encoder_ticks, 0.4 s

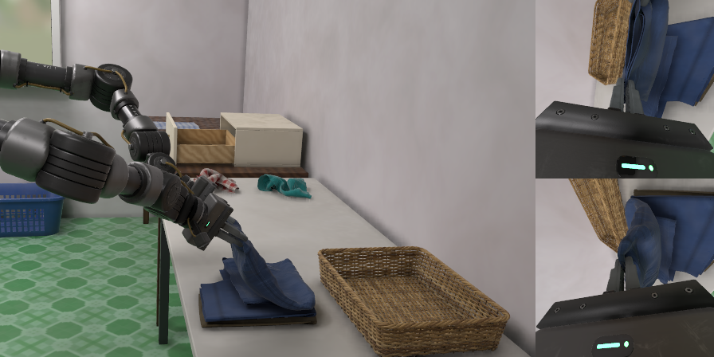R joints 75 24 -102 83 -13 -40 23, 735 -87 197, 80 28 -53, -55 0 -84, 5. L joints 84 14 -119 81 -12 -41 -139, 728 40 193, 81 -27 -52, -54 0 -84, 5. Torso joints 802. Base. Camera 508 -1363 666, 21 95 -24, 98 -20 6
2907,2319,884,2996,1905,1598,2310,5,3008,2207,693,2975,1911,1577,464,5,802,0,0,2048

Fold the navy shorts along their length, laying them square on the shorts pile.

2949,2295,913,2932,1820,1660,2348,4,3041,2196,733,2916,1834,1657,487,5,800,0,0,2048
